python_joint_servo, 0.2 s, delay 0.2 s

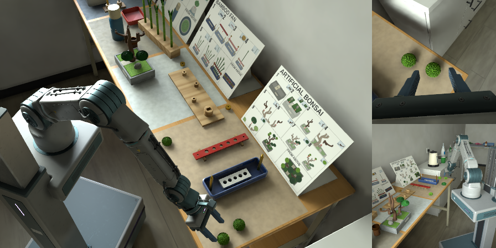R joints 103 50 4 98 -13 -8 5, -43 -666 71, -4 -64 -77, -100 5 1, 60. Torso joints 515. Base. Camera -539 -732 1214, 60 21 -77, 34 -94 1
arm.servo_j([1.798, 0.875, 0.070, 1.712, -0.228, -0.137, 0.081])
arm.gripper.move(0.060)
torso.move(0.515)
base.move(0.000, 0.000, 0.000)

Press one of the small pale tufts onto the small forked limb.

arm.servo_j([1.781, 0.904, 0.055, 1.695, -0.214, -0.158, 0.087])
